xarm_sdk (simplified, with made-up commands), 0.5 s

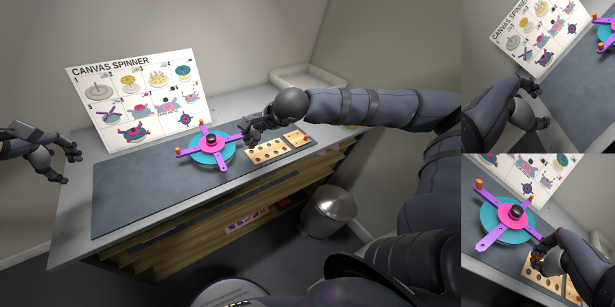R 492 -220 966, 0 -1 -100, 99 14 0, 5, tips 15 37 125, 24 55 125, 5 58 126, -10 43 56, -22 42 51. L 489 260 1035, 0 0 -100, -99 12 0, 49, tips 15 -15 125, 24 -79 125, 7 -79 126, -10 -41 66, -21 -39 59. Base. Camera 125 -26 1361, 64 -22 -74, -32 -95 0
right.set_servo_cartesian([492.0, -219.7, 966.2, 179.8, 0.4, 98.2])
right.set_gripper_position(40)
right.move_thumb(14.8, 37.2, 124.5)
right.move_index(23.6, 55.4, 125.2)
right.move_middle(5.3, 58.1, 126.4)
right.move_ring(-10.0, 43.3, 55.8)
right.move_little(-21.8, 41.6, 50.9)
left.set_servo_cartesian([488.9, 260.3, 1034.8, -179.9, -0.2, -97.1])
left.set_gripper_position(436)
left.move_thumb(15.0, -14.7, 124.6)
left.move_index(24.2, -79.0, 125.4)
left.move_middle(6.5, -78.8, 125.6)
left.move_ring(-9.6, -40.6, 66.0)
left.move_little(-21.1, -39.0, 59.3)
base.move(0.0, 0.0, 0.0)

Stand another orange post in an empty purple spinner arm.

right.set_servo_cartesian([460.5, -120.5, 961.6, 180.2, 0.3, 104.7])
right.set_gripper_position(0)
right.move_thumb(14.8, 50.2, 120.5)
right.move_index(22.6, 49.4, 123.2)
right.move_middle(6.3, 49.1, 122.3)
right.move_ring(-10.2, 43.5, 55.6)
right.move_little(-21.2, 41.1, 51.6)
left.set_servo_cartesian([488.9, 260.8, 1034.7, -179.9, -0.2, -97.1])
left.set_gripper_position(438)
left.move_thumb(15.2, -15.0, 124.7)
left.move_index(24.2, -78.4, 125.5)
left.move_ring(-9.7, -40.6, 65.6)
left.move_little(-21.5, -39.6, 58.5)
base.move(0.1, 0.0, 0.0)
